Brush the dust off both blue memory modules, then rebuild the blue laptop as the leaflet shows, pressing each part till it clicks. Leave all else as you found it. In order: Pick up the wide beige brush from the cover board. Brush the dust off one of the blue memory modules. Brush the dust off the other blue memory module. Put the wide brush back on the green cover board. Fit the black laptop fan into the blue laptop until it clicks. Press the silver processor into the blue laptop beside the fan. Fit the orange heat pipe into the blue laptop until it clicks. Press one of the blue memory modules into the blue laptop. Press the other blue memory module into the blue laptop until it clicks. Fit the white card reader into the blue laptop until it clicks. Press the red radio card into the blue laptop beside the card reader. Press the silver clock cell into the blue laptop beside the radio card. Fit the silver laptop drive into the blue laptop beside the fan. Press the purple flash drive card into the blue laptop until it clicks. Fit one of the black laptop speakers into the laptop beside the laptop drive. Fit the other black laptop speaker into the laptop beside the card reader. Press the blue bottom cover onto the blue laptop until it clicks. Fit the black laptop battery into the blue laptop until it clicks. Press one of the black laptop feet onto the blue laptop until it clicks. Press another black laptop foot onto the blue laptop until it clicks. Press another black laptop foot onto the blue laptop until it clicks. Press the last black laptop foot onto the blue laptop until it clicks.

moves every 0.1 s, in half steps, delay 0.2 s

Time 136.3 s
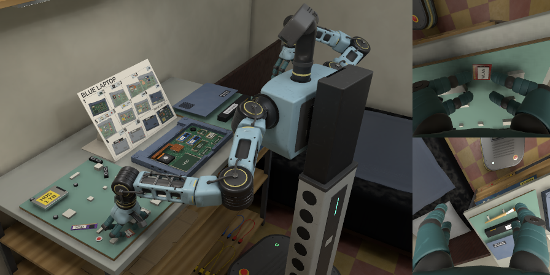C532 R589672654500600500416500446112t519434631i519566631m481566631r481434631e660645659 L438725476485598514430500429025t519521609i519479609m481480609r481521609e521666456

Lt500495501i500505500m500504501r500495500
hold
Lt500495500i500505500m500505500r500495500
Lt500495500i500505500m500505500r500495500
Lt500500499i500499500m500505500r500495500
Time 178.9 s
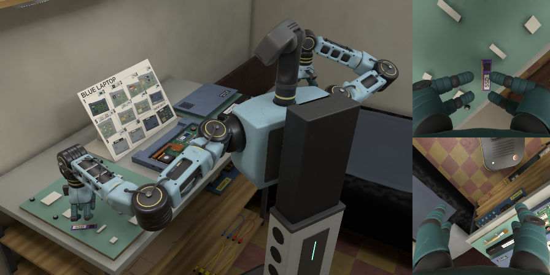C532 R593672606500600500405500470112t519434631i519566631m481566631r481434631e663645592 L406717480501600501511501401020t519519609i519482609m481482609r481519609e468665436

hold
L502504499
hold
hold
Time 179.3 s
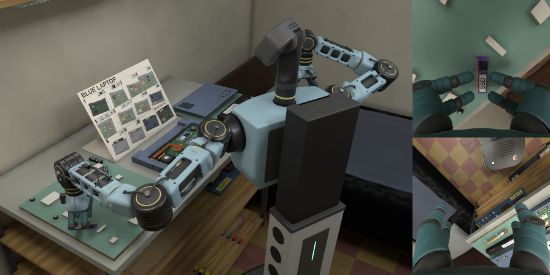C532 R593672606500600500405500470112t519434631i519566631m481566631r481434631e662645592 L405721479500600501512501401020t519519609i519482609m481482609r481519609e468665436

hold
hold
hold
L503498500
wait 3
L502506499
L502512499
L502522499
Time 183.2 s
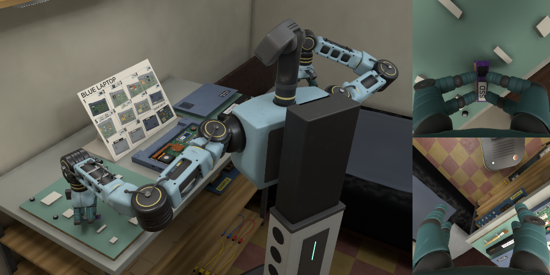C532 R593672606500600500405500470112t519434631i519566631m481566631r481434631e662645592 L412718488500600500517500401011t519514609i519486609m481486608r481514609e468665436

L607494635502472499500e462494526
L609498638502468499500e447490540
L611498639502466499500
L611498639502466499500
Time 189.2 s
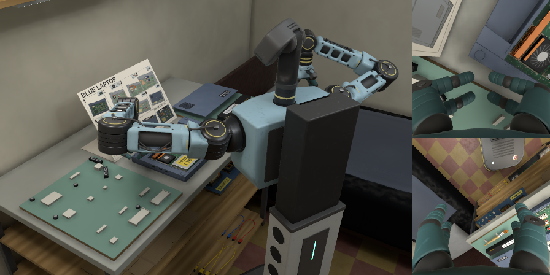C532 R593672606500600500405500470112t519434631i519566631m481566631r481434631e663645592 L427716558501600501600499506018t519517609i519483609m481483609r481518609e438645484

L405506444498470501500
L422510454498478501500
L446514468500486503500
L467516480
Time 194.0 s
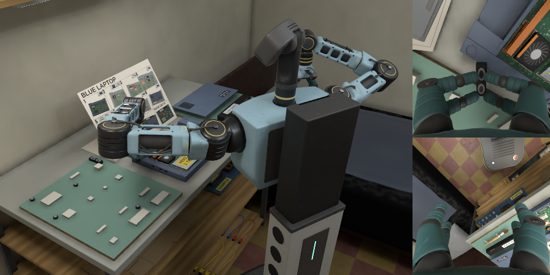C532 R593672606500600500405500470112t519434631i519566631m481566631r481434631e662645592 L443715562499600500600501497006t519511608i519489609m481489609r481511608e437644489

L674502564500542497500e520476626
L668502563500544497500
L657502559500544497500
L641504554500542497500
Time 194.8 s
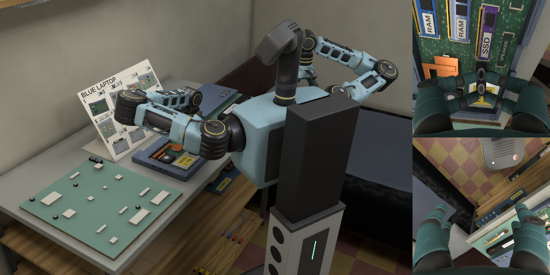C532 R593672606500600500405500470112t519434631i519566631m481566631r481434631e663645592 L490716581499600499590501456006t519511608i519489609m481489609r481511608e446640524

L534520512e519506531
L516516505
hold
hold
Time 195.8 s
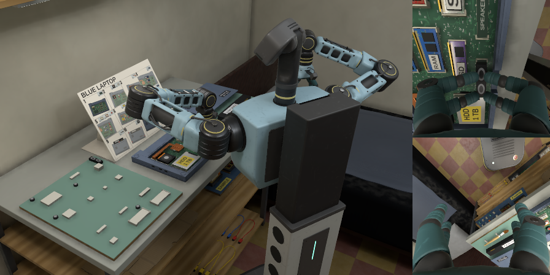C532 R593672606500600500405500470112t519434631i519566631m481566631r481434631e663645592 L499719584500600499586500449006t519511608i519489609m481489609r481511608e450641531

hold
L496500495
hold
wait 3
L500502497
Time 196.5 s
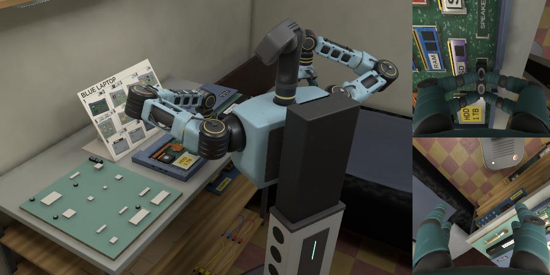C532 R593672606500600500405500470112t519434631i519566631m481566631r481434631e663645592 L499719584500600499586500449006t519511608i519489609m481489609r481511608e450641530

L500506497
L502510496
L500514497
L500514497
L500516497
L500514497
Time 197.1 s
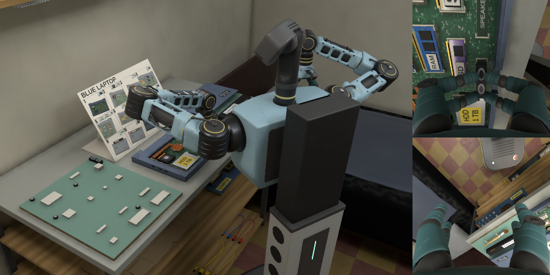C532 R593672606500600500405500470112t519434631i519566631m481566631r481434631e663645592 L499721584500600499586500449006t519511608i519489609m481489609r481511608e450642531

L500514497
L499514498
L499512498
L499510498500502500500
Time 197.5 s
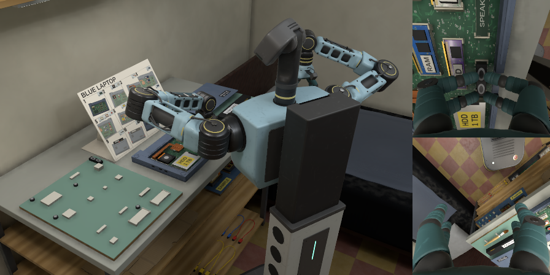C532 R593672606500600500405500470112t519434631i519566631m481566631r481434631e663645592 L499723584500600499586500449006t519511609i519489609m481489609r481511608e450643531

hold
hold
L498508497500500500500
hold
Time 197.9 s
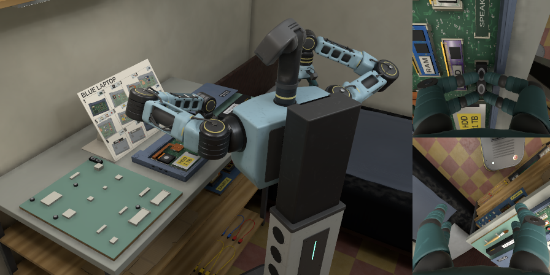C532 R593672606500600500405500470112t519434631i519566631m481566631r481434631e663645592 L499724584500600500586500449006t519511609i519489608m481489608r481511608e450643531

hold
L499498496t500497499i500505497m500505497r500496498
L496484495t500499500i500501500m500501500r500499500
L482466493500504500500t500502500i500498500m500498500r500502500
L460450490500510500500t500504500i500496500m500496500r500504500
L424450485500522500500t500504500i500495500m500495500e468478441
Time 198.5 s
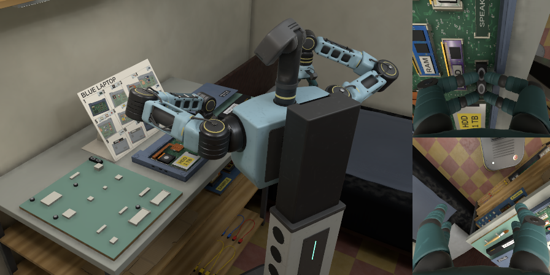C532 R593672607500600500405500470112t519434631i519566631m481566631r481434631e663645592 L498721584500600499586500448007t519512609i519489609m481489608r481512609e450643531

L389464479500534500500t500503500r500503500e461486422
L356478476500548500500r500502500e457496407
L338490472500560500500t500501500e458504399
L330494471501570502500m500499500
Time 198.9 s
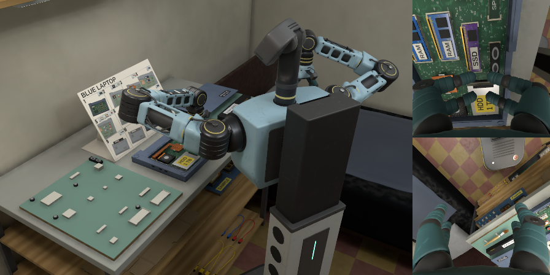C532 R593672606500600500405500470112t519434631i519566631m481566631r481434631e663646592 L485716582500600500578500437014t519516609i519485609m481485609r481515609e444640520

L326498469501574502500
L325500467500576503500
L323500468500576503500
L323500468500576503500e491512452
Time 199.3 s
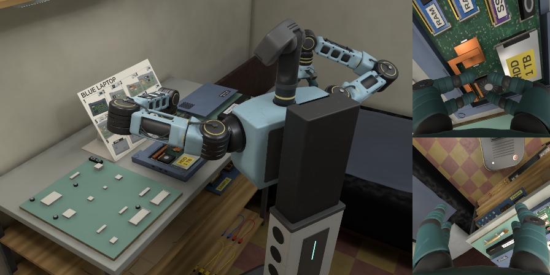C532 R593672606500600500405500470112t519434631i519566631m481566631r481434631e663646592 L459715578500600501550500413015t519516609i519484609m481484609r481516609e439643506

L323500468500576503500
L323500468500578503500
L326500469500578503500
L333500471500578503500
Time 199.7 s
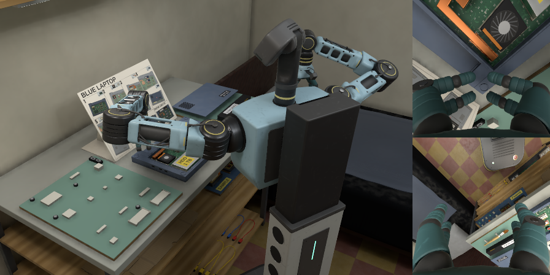C532 R593672606500600500405500470112t519434631i519566631m481566631r481434631e663646592 L433715573500600500512500401015t519516609i519484609m481484609r481516609e438645498

L347500473500576503500
L363502475500570503500e503508533
L380502478500562503500
L400506483501548502500
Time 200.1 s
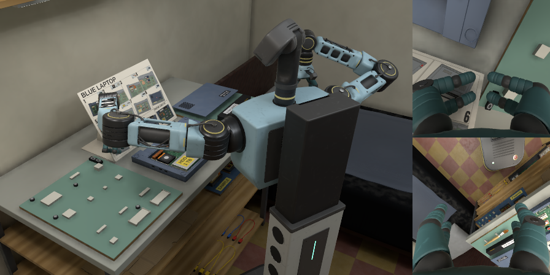C532 R593672606500600500405500470112t519434631i519566631m481566631r481434631e663646592 L406716569501600500469501405015t519516609i519484609m481484608r481516609e438647500

L420508488501534502500
L446514491501520502500
L465516494500510503500m500499501
hold
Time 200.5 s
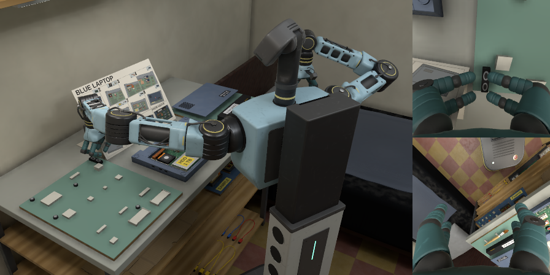C532 R593672606500600500405500470112t519434631i519566631m481566631r481434631e663646592 L394717567501600501452501412015t519516609i519484609m481484608r481516609e438649505

L493508498
hold
Lm500500501
hold
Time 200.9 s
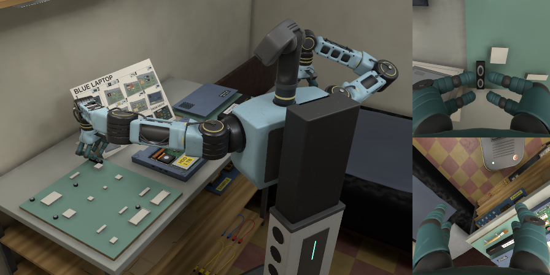C532 R593672606500600500405500470112t519434631i519566631m481566631r481434631e663646592 L393718567500600501451500413015t519516609i519484609m481483609r481516609e439650507

hold
L502498499
Lm500500499
L502502499
L503510500
L503518500
L503526500
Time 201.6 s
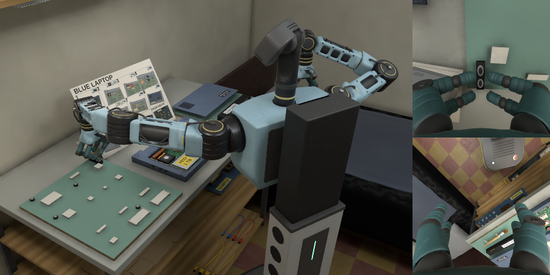C532 R593672606500600500405500470112t519434631i519566631m481566631r481434631e663646592 L393719567500600500451500413015t519516609i519484609m481484609r481516609e439650507

L501528502
L501526502m500500501
L500520500
hold
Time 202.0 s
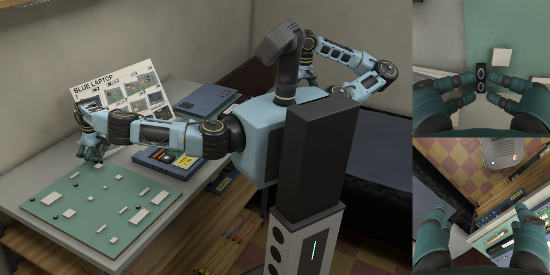C532 R593672606500600500405500470112t519434631i519566631m481566631r481434631e663646592 L393722567500600501451500413015t519516609i519484609m481484608r481516609e439652508

hold
Lm500499501
Lm500499501
hold
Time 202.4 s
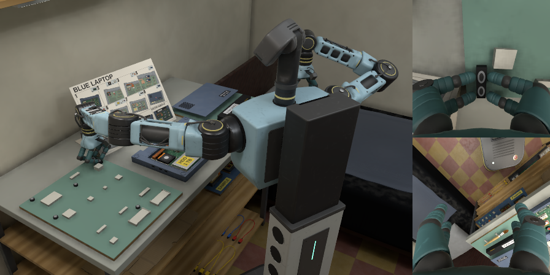C532 R593672606500600500405500470112t519434631i519566631m481566631r481434631e663646592 L393724567500600501451500413015t519516609i519484609m481484609r481516609e439652508

hold
Lm500500499
hold
L504498499
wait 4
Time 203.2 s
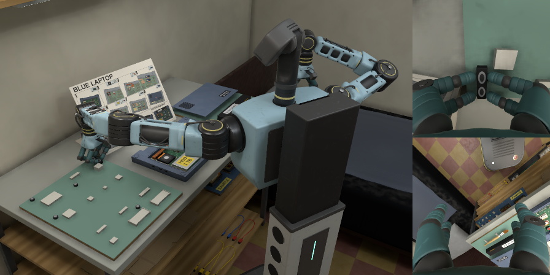C532 R593672606500600500405500470112t519434631i519566631m481566631r481434631e663646592 L393724568500600500451500413015t519516609i519484609m481484609r481516609e439652508

Lt500495500i500505500m500505500r500495500
hold
Lt500495500
Lt500499500i500499500m500505500r500495500
Lt500501500i500499500m500505500r500501500
hold
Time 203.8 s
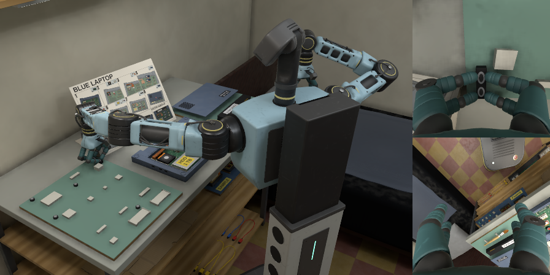C532 R593672606500600500405500470112t519434631i519566631m481566631r481434631e663646592 L393724567500600500451500413007t519511609i519488609m481488609r481512609e439652508

Lt500499499i500502499m500501499r500498499
Lt500496498i500505497m500503497r500494497
Lt500494497i500508495m500506495r500491495
Lt500495497m500507495r500491495
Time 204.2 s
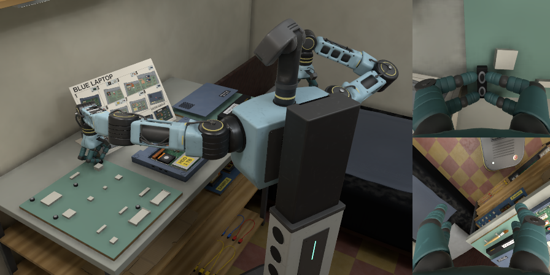C532 R593672606500600500405500470112t519434631i519566631m481566631r481434631e663646592 L393724568500600500451500413008t519512609i519488609m481490609r481512609e439652508

Li500507496
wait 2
L502490499
L504476499
L521458504499506498500
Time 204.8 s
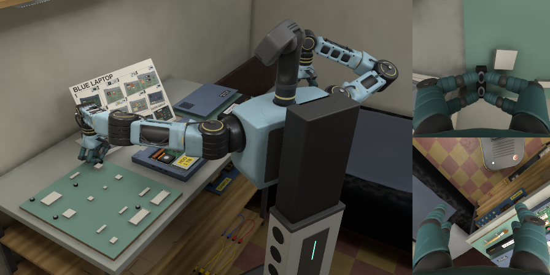C532 R593672606500600500405500470112t519434631i519566631m481566631r481434631e663646592 L393724567500600500451500413006t519511608i519489608m481489609r481511609e439652508

L544448512500512500500
L584450524500524500500e495468476
L617462535500534500500e496470475
L645476543499546498500e499474486
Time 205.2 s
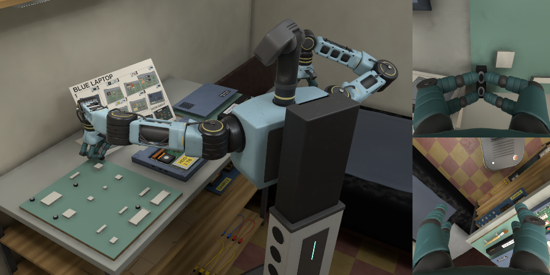C532 R593672606500600500405500470112t519434631i519566631m481566631r481434631e663646592 L398718569500600500447500415006t519511608i519489608m481489609r481511609e438649505

L662488548499556498500e502480499
L671494551499564498500
L675496553500568497500
L677498552500570497500
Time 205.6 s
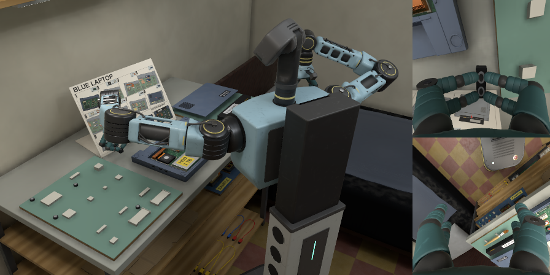C532 R593672606500600500405500470112t519434631i519566631m481566631r481434631e663645592 L420715576499600500427499431006t519511608i519489608m481489609r481511609e438645503

L678498553500572497500
L678500553500572497500e519490568
L678500553500572500500
L678500553500572500500
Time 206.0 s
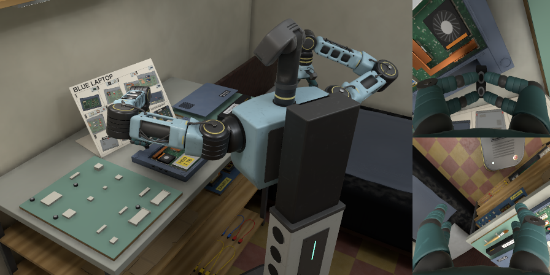C532 R593672606500600500405500470112t519434631i519566631m481566631r481434631e662646592 L446715585500600500408500462006t519511608i519489608m481489609r481511609e440644510

L675500553502572499500
L675500553500570497500e549494598
L674500551500570497500
L667500549500570497500
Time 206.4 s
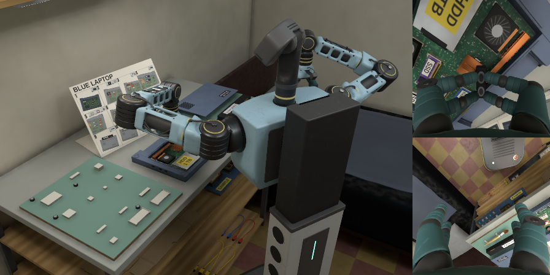C532 R593672606500600500405500470112t519434631i519566631m481566631r481434631e662646592 L476715594499600500400499502006t519511608i519489608m481489609r481511609e445643523

L658500546500568497500
L639502541500562497500i500507495m500508493
L622504535502554499500e567510572
L600510530502540499500e563506560
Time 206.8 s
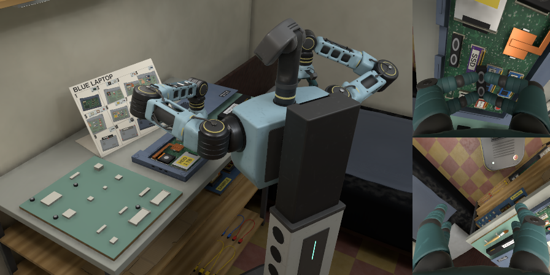C532 R593672606500600500405500470112t519434631i519566631m481566631r481434631e663645592 L496715600500600499405500533006t519511608i519489608m481489609r481511609e455644538

L580514522502528499500
L554520515502516499500
L532520506
L514516502
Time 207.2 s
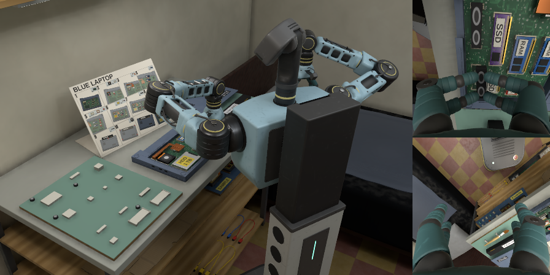C532 R593672606500600500405500470112t519434631i519566631m481566631r481434631e663646592 L510717605500600500413500549006t519511608i519489608m481489609r481511609e464645546

hold
hold
hold
hold
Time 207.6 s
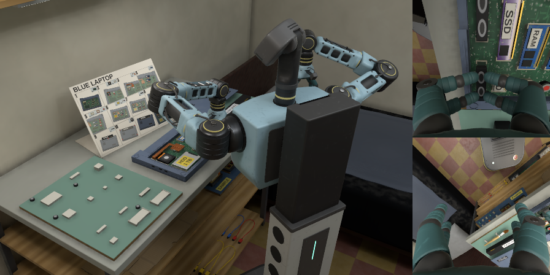C532 R593672606500600500405500470112t519434631i519566631m481566631r481434631e662646592 L512719605500600500414500551006t519511608i519489608m481489609r481511609e465646547

L500498497
hold
hold
hold
hold
L498500497
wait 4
L498502497
L496508498500502500500
L496512498
L499514498
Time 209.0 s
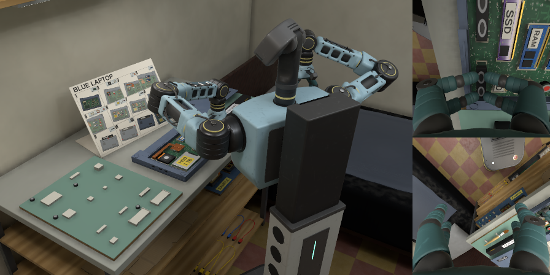C532 R593672606500600500405500470112t519434631i519566631m481566631r481434631e663646592 L512719605500600500414500551006t519511608i519489608m481489609r481511609e465646547

L500516497
L500516497
L499516498
L499514498
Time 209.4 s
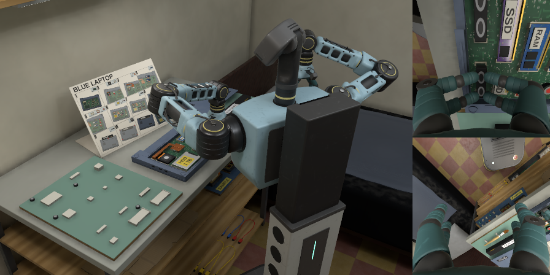C532 R593672606500600500405500470112t519434631i519566631m481566631r481434631e663646592 L512721605500600500414500551006t519511608i519489608m481489609r481511609e465647547

L499514498
L498512497
hold
hold
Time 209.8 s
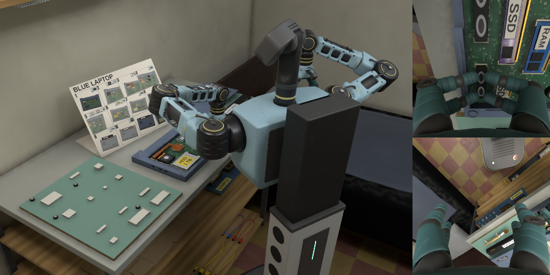C532 R594672606500600500405500470112t519434631i519566631m481566631r481434631e662646592 L512723605500600500414500551006t519511608i519489608m481489609r481511609e465648547

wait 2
L498502497t500498499i500504498m500504498r500496498
L498494497t500500501i500500501m500500501r500500501
L498478497t500502500i500498500m500498500r500502500
L498464497t500504500i500497500m500497500r500503500
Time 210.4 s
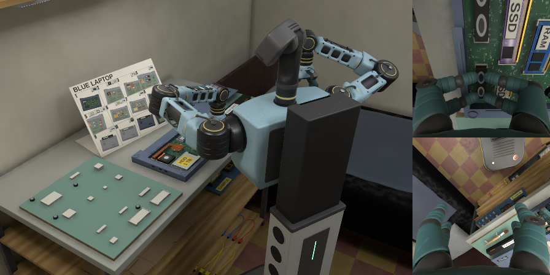C532 R594672606500600500405500470112t519434631i519566631m481566631r481434631e662646592 L512723605500600500414500551006t519511608i519488608m481489609r481511609e465648547

L499452498
L500454497m500498500r500503500
L500466497
Li500499500m500499500
